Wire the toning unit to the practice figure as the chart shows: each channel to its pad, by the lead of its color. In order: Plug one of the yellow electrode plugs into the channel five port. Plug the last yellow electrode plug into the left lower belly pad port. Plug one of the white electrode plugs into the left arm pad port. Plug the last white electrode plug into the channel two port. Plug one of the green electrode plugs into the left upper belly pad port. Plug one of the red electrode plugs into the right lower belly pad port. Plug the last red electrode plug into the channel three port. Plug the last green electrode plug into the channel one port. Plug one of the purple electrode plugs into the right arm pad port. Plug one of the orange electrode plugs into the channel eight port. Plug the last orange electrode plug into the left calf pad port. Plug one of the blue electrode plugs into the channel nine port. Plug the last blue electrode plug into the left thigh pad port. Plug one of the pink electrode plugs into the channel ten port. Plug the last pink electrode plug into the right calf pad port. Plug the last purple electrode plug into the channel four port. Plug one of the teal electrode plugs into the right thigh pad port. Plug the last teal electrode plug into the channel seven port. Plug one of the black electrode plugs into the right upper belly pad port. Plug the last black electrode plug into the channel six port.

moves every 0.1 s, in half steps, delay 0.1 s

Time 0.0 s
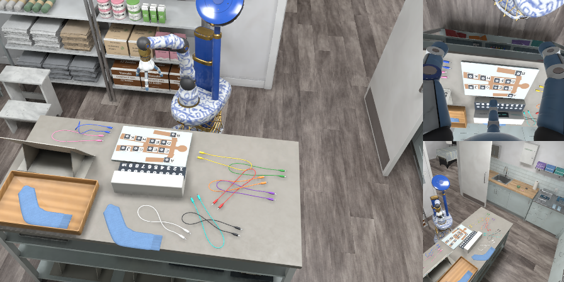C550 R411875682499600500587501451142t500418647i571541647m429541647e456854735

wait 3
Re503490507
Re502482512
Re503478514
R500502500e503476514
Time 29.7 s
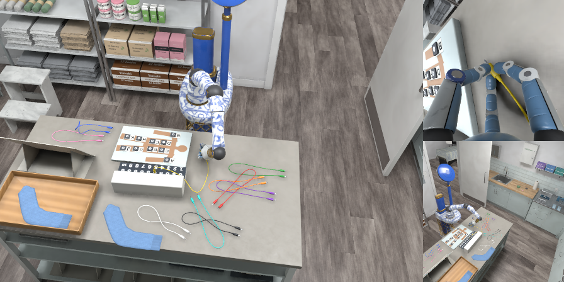C550 R493946602461571559539570440009t500487647i512502646m487502645e509856631

Rt500509494i488498494m512499494
R498510502t500505497i493502498m507502498
Rt500504498i495503499m505503499
hold
hold
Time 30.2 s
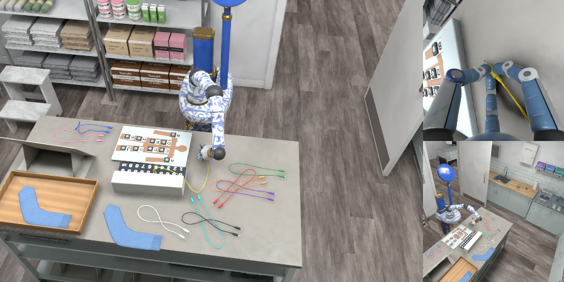C550 R493946602461571559538570440008t500487646i511501644m488501644e509856631

R500506502
R500496502
R498484502
R498476500i493500497m507500497
R500474500t500503499m508498497
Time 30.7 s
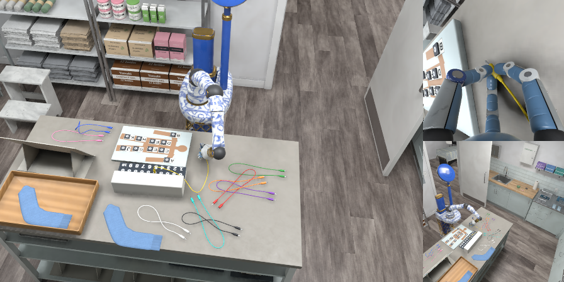C550 R493944602462571559539570440007t500491645i511504645m488504645e509854632

R500484500t500503499i491497496m509497496
Rt500503498i490497495m510497495
Rt500503498i489496494m511496494
Rt500503498i488496494m512496494
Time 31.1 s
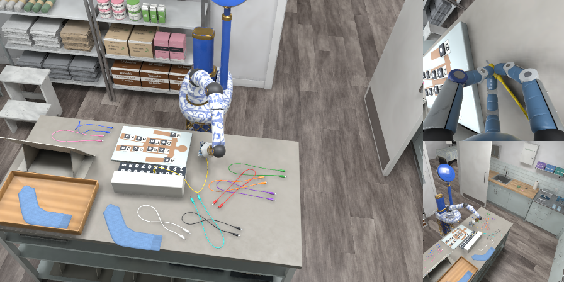C550 R493941602462571559539570440004t500493643i511504645m489504645e509853633

Rt500503498i487495493m513496493
Rt500504498i486495492m514496493
Rt500505498i485495492m515495492
Rt500505497i484495491m516495491
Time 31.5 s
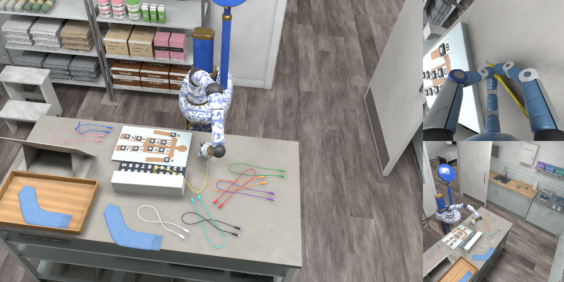C550 R493941602462571559538570440003t500494643i511503645m489503645e509853633

Rt500505497i483494490m517494490
Rt500507496i483493490m517493490
Rt500508496i482493489m518493489
Rt500509495i481493488m519493488
Ri480492487m520492487
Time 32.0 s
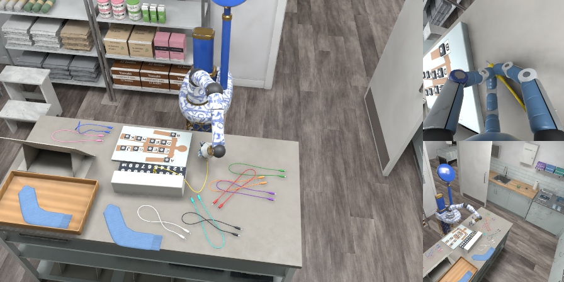C550 R493941602462571559538570440000t500496642i510502645m490502644e509853633

Rt500509494i479492486m521492486
Rt500509495i479492487m520492487
Rt500503498i487496493m513497493
Rt500497502i495501498m505501498
Rt500503499i487497493m513497494
Rt500512492i477490483m523490484
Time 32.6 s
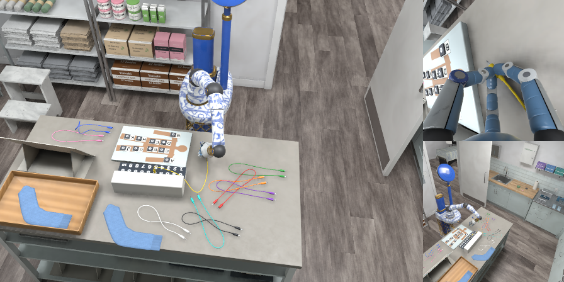C550 R493941602462571559538570440001t500494643i510502645m490503645e509853633

Rt500515490i473488480m526488480
Rt500514490i473488479m527488479
R498498500t500514490i472488478
R488470499497504488500
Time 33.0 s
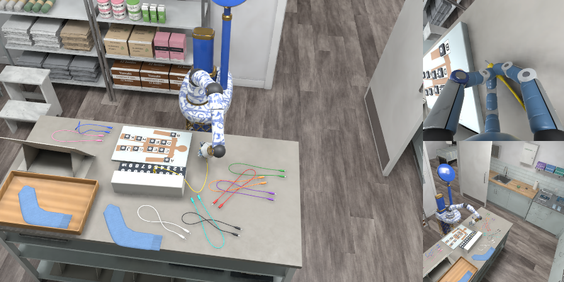C550 R493941602462571559538570440000t500497642i510501645m490501645e509853633

R474434501491510473500
R464416502485514457500
R462412500480512448500
R462414500476510444500
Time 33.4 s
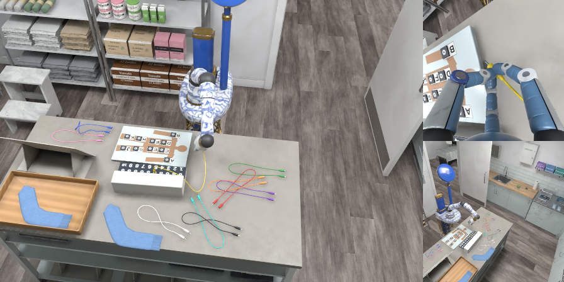C550 R487925602489585552551550430000t500497641i510501644m490501645e494834641

R460418503472508445500
R450424504466506449500
R440432505460508452500
R424446507455512457500
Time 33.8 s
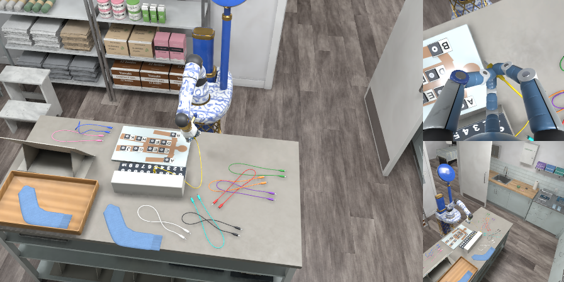C550 R477909603527592528559507420000t500497641i510500644m490501645e477819658

R408464506452516463500
R396484508448518470500
R388500509447520476500
R383508511444522486500
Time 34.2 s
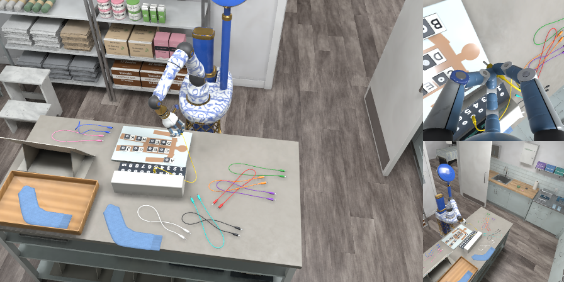C550 R456904603550586487545462419000t500497641i510500644m490501645e465814671

R379512512443522496500e463498530
R381514511449522508500
R382520509455522515500
R394542508466518516500t500513491
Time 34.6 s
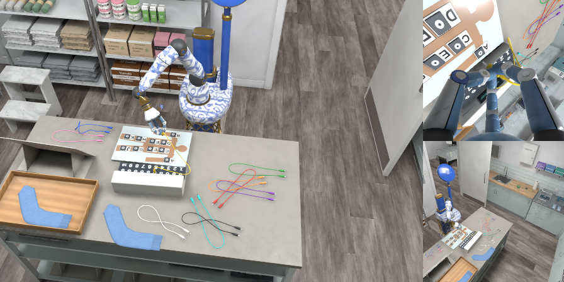C550 R429907605542574448535433434000t500497641i510500644m490502645e457815676

R410568506477514515500
R440582503489510511500
R472582501
R494568501498502502500i472490479
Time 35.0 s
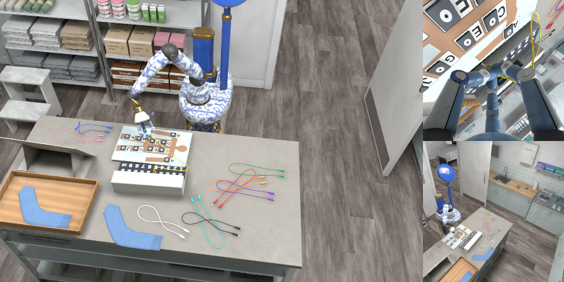C550 R414923605533570437536429439000t500497641i510500644m491502645e444822671

R502552500
R504530500
hold
hold
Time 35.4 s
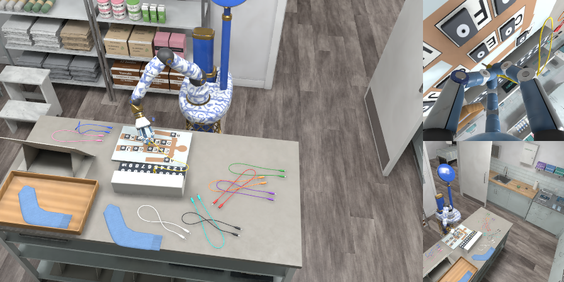C550 R414931605532570436536429440000t500497641i510500644m491502645e441825669

hold
hold
R500472500
R500440500
R500414500
